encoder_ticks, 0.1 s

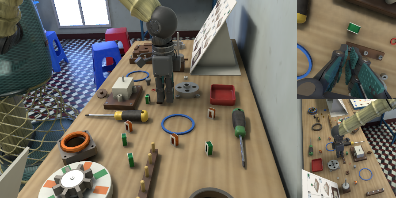R joints 143 22 -30 88 3 -50 -18, 693 -671 28, 0 0 -100, 35 94 0, 8. Torso joints 413. Camera 562 -1341 423, 10 86 -51, 98 -16 -8
3671,2295,1712,3045,2085,1478,1848,8,413

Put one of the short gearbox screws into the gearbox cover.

3674,2294,1711,3045,2084,1475,1848,5,413
